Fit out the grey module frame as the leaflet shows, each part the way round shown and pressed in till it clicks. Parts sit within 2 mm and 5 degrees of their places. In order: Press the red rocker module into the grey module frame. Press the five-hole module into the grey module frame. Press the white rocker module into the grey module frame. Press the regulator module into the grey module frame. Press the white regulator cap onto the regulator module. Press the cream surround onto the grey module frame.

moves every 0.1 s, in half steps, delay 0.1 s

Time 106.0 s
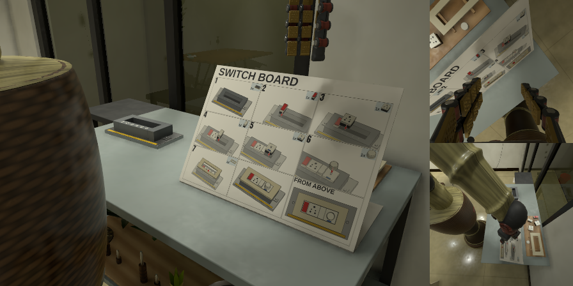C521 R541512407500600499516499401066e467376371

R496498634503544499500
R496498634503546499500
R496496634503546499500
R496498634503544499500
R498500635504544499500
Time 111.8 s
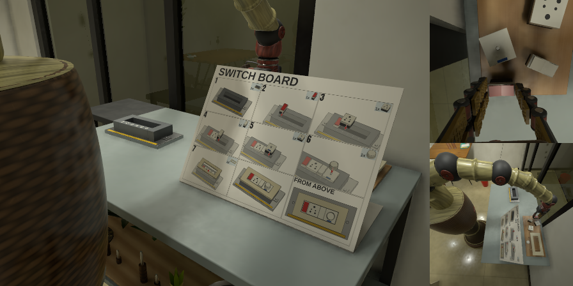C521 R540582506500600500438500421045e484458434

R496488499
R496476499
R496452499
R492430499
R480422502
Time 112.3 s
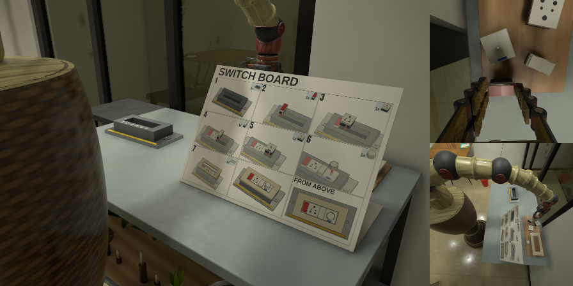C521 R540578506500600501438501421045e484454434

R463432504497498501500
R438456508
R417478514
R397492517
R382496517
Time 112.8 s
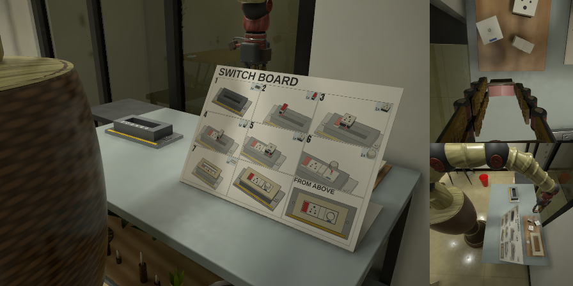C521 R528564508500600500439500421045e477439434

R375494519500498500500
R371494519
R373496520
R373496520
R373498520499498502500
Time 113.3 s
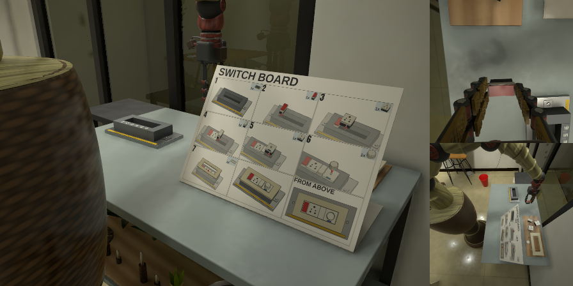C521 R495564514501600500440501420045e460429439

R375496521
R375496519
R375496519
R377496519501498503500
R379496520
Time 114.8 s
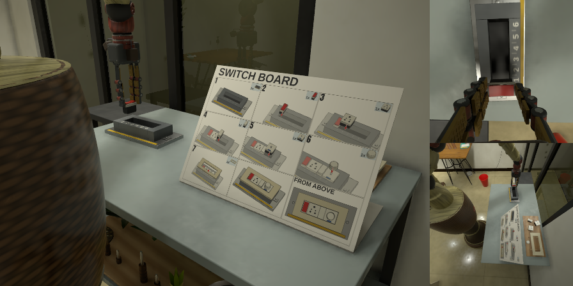C521 R429566525500600500442500419045e424427447

hold
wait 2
R503496497
R504496495
hold
hold
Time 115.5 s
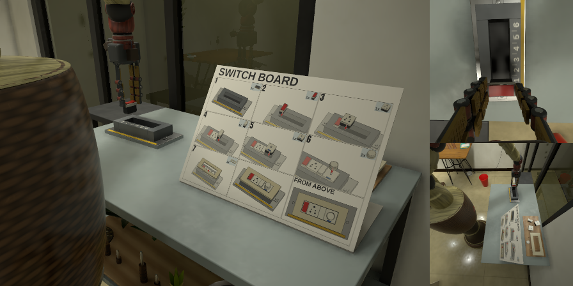C521 R430566525500600500442500419045e424427447

hold
R501500498
R500504500
R500510500
R501514498
R501518496
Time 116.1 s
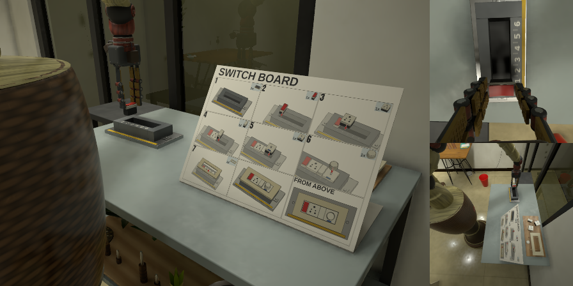C521 R430569526500600499442500419045e424428448

R501520498
R499520497
R499520497
R501516498
R501516496502500501500
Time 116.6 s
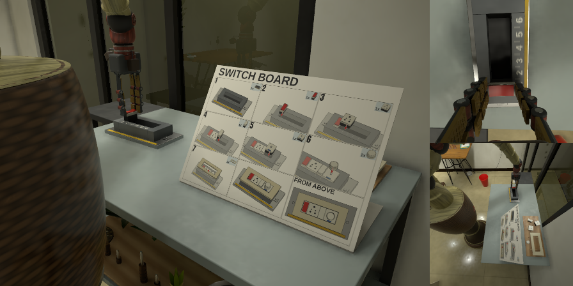C521 R429575526500600500442500419045e424433449

R501518496
R501518496
R501518496
R502524494
R502526494
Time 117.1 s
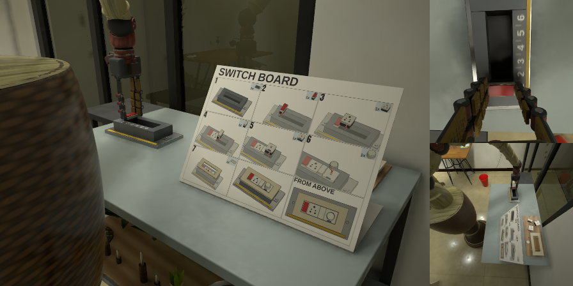C521 R429578526500600500442500419045e424435450

R502520494
hold
R502516494
R502506494
R501496496
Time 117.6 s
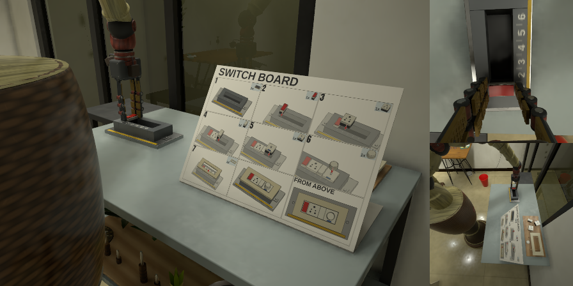C521 R429579526500600500442500419045e424437450

R501492496
R501490496
hold
hold
R500494494
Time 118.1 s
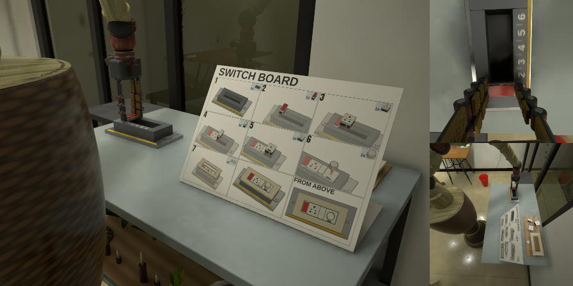C521 R429579526500600500442500419045e424435450

hold
R499494496500500500500
hold
R501494496500500500511
hold
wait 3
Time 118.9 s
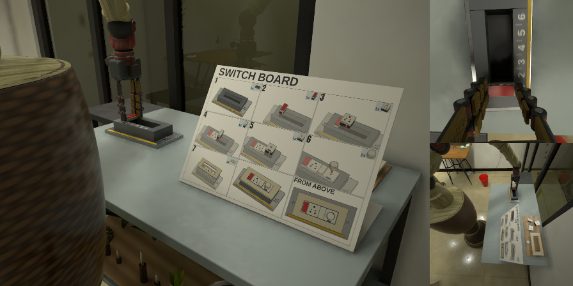C521 R429579526500600501442501419046e424435450

hold
hold
hold
R501492496
R503480497
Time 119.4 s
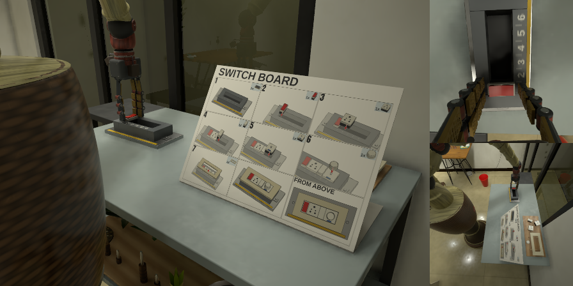C521 R429578526500600500442500419056e424435450

R512468496500498500500
R525466494500494500503
R546472490500490500500
R573484485500482500500
R598494479498476499500
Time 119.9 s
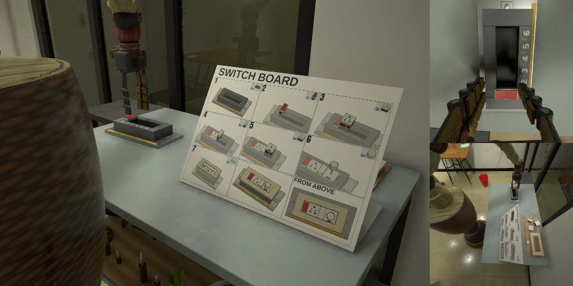C521 R437572525500600501447501415057e427431448

R620498471497470501500
R634496468500464500500
R638496463500462500500
R635496457500462500500
R631496456501464498500
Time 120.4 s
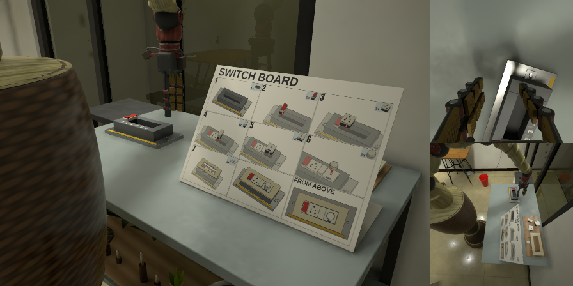C521 R470572517499600500475500403059e445430444

R630496454501464498500
R629496451501462498500
R626496446501462498500
R623496443501462498500
R620494440500462500500
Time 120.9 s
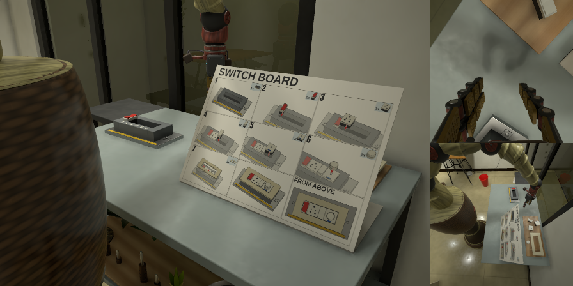C521 R504572504500600500509500400059e464431437

R615496436498462499500
R612498433499462497500
R609498429501462498500
R604496430501464498500
R595498431501466498500
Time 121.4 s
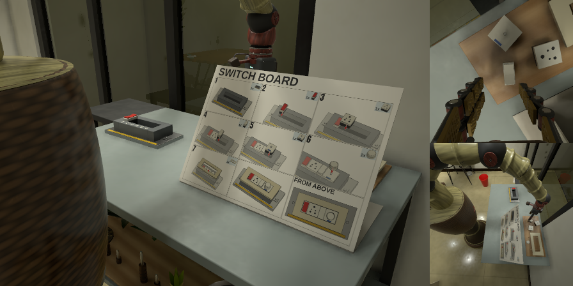C521 R535572487499600500543501410059e482434427

R580504439499470497500
R562510449499478497500
R542514464501484498500
R520516477500490500500
R508512490
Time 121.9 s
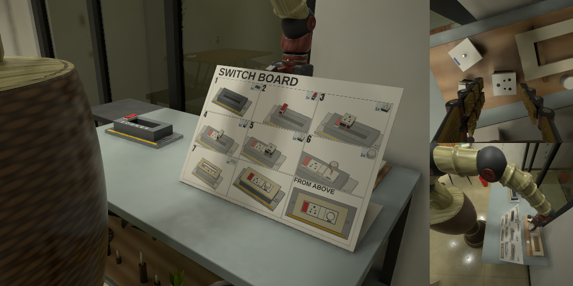C521 R553575474499600501561501421059e493438419

R501506496499498497500
R498502499
hold
R496496499
hold
hold
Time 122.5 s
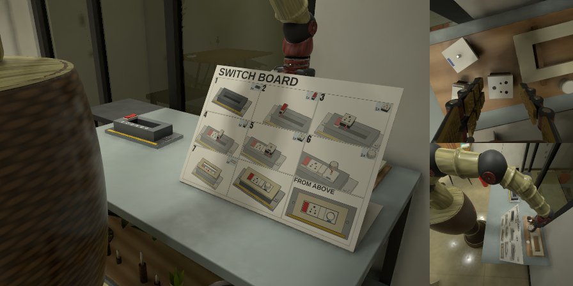C521 R553577473500600500563500422059e494440418

hold
hold
R494496500
R491496501
hold
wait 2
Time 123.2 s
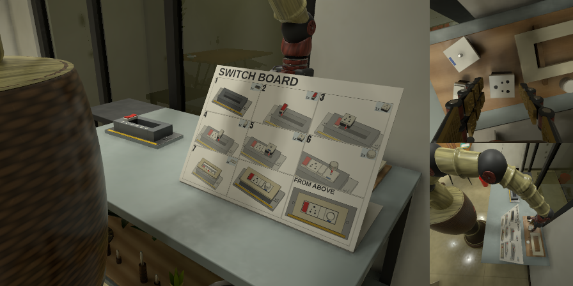C521 R553577474500600500563500422059e493440419

R499502497
R497510497
R497516497
R496516499
R498510499
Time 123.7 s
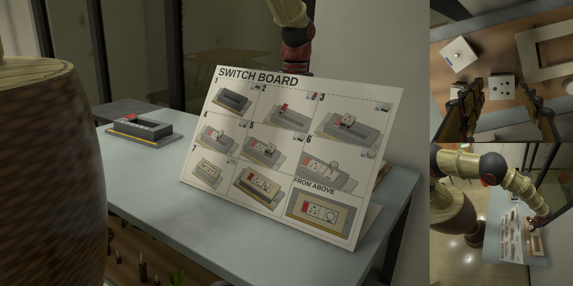C521 R553580474500600500563500422059e494442419

R496504499
R497500497
R497498497
hold
hold
R498496499500500500476
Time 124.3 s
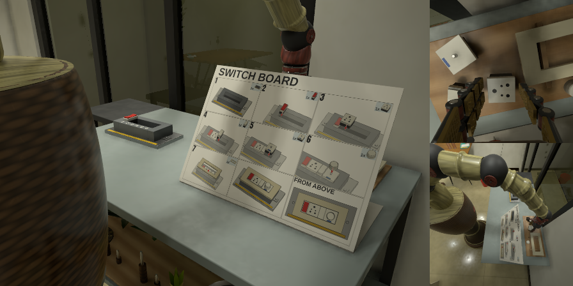C521 R553582473500600500563500422059e494444419

hold
hold
hold
hold
hold
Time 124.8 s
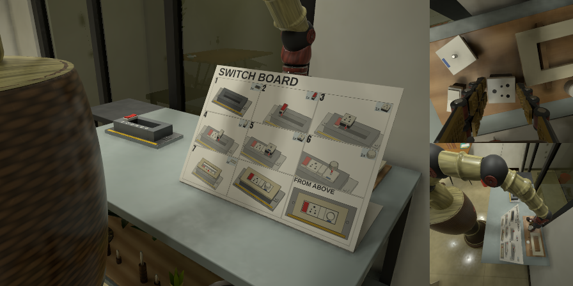C521 R553582474500600500563500422046e494444419

hold
hold
hold
hold
hold
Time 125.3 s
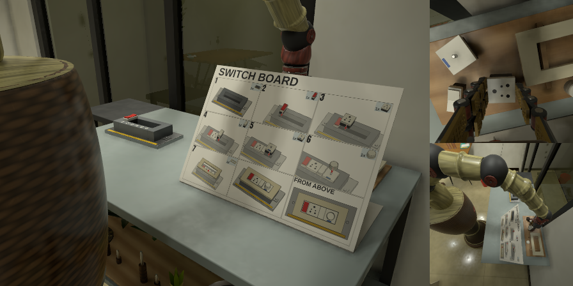C521 R553582474500600500563500422045e494444419

hold
R496486499
R496472499
R496446501500502500500
R492426504
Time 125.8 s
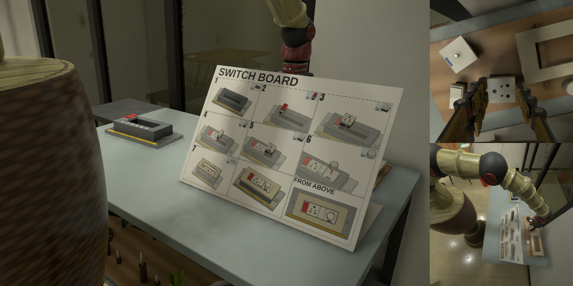C521 R553579473500600500562500422045e494442419

R482424517500508500500
R466442531500514500500
R446468547500522500500
R429488560500528500500
R408496570499534502500
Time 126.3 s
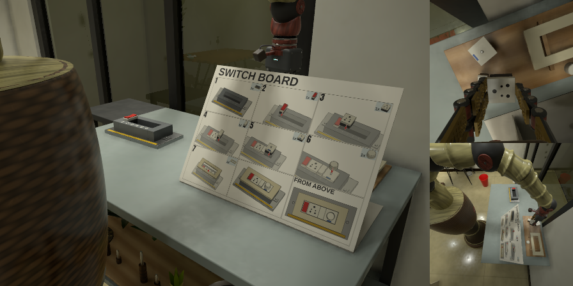C521 R544565481500600500552500414045e488431420

R397496573499538502500
R389494572500542500500
R382494565500542500500
R380494560502540501500
R379494558502540501500
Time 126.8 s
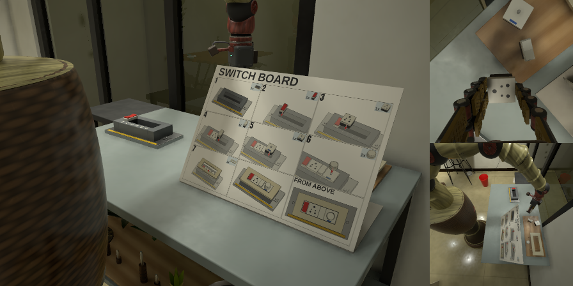C521 R516565500500600499518499402045e473429431

R372498551502542501500
R368498546500542500500
R365496543500540500500
R362494537501540503500
R358496532501542503500
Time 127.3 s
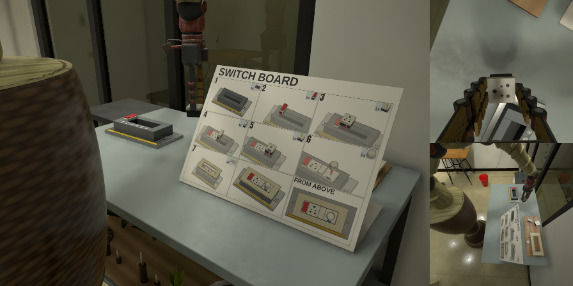C521 R481565514501600499481500402045e454426439

R358494525501540503500
R363496518499538502500
R373498514502534501500
R397500509502528501500
R425502504501520503500
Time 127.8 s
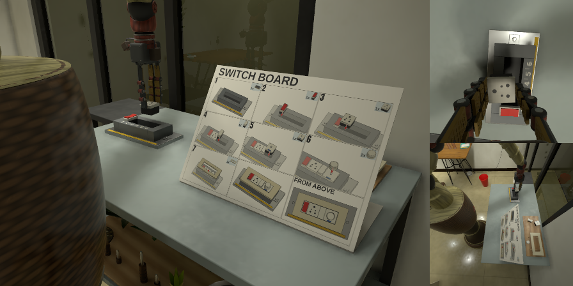C521 R445566520501600500449501414045e434424444

R456504500499512502500
R479504499499506502500
hold
R501498498
hold
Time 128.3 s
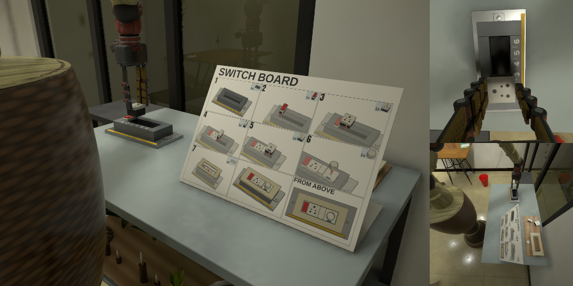C521 R436567521500600500442500419045e428425445

hold
hold
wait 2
R504496495
R506496496
hold
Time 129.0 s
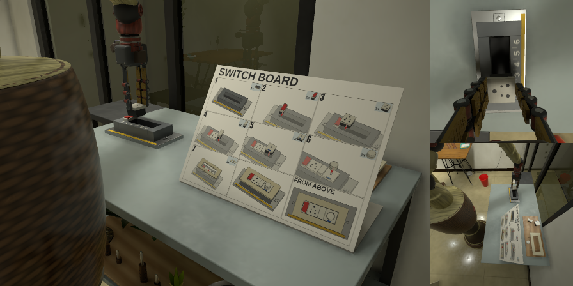C521 R437567520500600500442500419045e428425445

hold
hold
R499504497
R499514497
R499520497
R501520498
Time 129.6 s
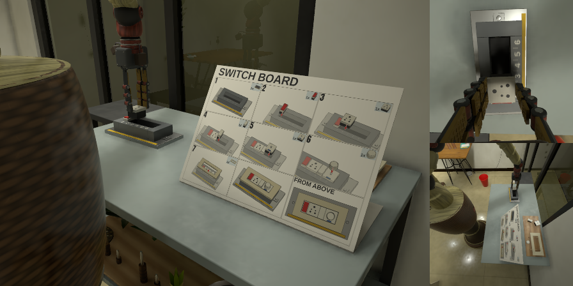C521 R437570520500600499442500419045e428426446

R501520496
R502520494
R501518496
R501514498
R501512498
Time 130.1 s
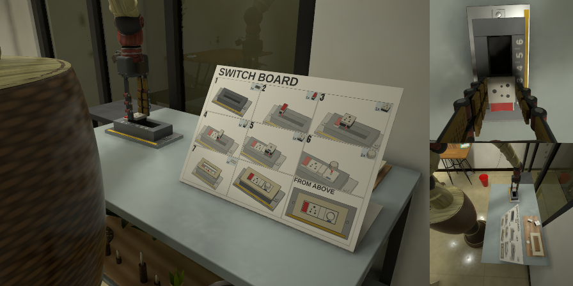C521 R437576521500600500442500419045e428431447

R501512498
R499514496
R499514496
R499518496
R500522494500500500500
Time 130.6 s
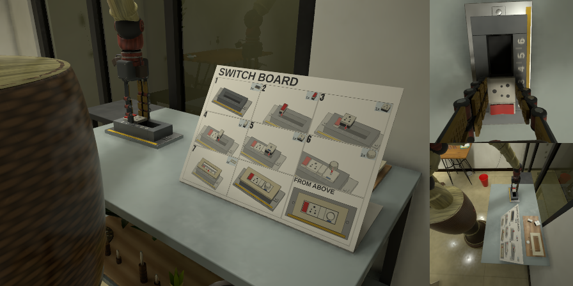C521 R437578521500600500442500419045e428433448

hold
R501518496
R501508496
R501496498
R501492498
